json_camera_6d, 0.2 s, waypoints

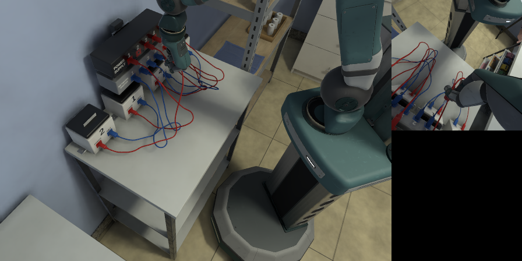R -88 -195 819, -56 13 82, 60 75 29, 0, tips 44 53 114, 20 46 120, 6 40 64. Base. Camera 841, 5 -56 -82
{"arm": {"position": [-0.088, -0.195, 0.819], "rotation": [0.573, -0.653, 0.495, 0.601, 0.746, 0.287], "gripper": 0.000, "thumb": [0.044, 0.053, 0.114], "index": [0.020, 0.046, 0.120], "middle": [0.006, 0.040, 0.064]}, "base": [0.000, 0.000, 0.000]}

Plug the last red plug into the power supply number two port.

{"arm": {"position": [-0.122, -0.212, 0.849], "rotation": [0.606, -0.632, 0.483, 0.577, 0.767, 0.280], "gripper": 0.000, "thumb": [0.026, 0.056, 0.116], "index": [0.020, 0.041, 0.117], "middle": [0.006, 0.040, 0.064]}, "base": [0.000, 0.000, 0.000]}
